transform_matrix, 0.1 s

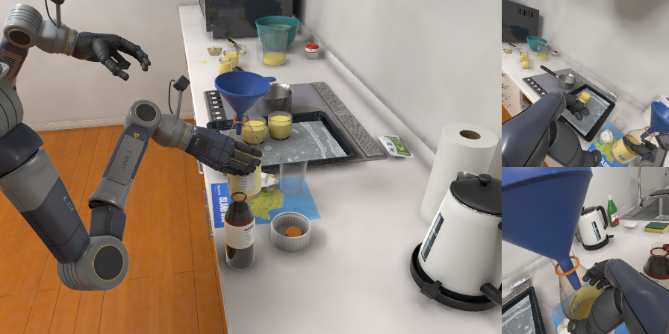R 531 -369 173, 82 -12 -56, -14 -99 0, 68, tips 15 6 124, 21 88 125, 4 89 125, -13 89 122, -28 86 110. L 471 -107 330, 15 -81 -57, -98 -17 0, 59, tips 15 -10 124, 23 -84 125, 6 -84 125, -10 -41 66, -22 -39 59. Camera -144 -864 678, 68 48 -55, 57 -82 -1
right matrix: 0.555 -0.141 0.820 0.531 -0.079 -0.990 -0.116 -0.369 0.828 0.000 -0.561 0.173; gripper: 0.068; thumb: 0.015 0.006 0.124; index: 0.021 0.088 0.125; middle: 0.004 0.089 0.125; ring: -0.013 0.089 0.122; little: -0.028 0.086 0.110
left matrix: 0.096 -0.985 0.146 0.471 -0.564 -0.175 -0.807 -0.107 0.820 -0.005 -0.572 0.330; gripper: 0.059; thumb: 0.015 -0.010 0.124; index: 0.023 -0.084 0.125; middle: 0.006 -0.084 0.125; ring: -0.010 -0.041 0.066; little: -0.022 -0.039 0.059

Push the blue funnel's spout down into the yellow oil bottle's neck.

right matrix: 0.554 -0.167 0.816 0.536 -0.094 -0.986 -0.137 -0.388 0.827 -0.001 -0.562 0.195; gripper: 0.053; thumb: 0.017 0.043 0.118; index: 0.021 0.069 0.124; middle: 0.005 0.079 0.124; ring: -0.012 0.083 0.122
left matrix: 0.096 -0.985 0.146 0.470 -0.564 -0.175 -0.807 -0.107 0.820 -0.004 -0.572 0.330; little: -0.021 -0.039 0.059
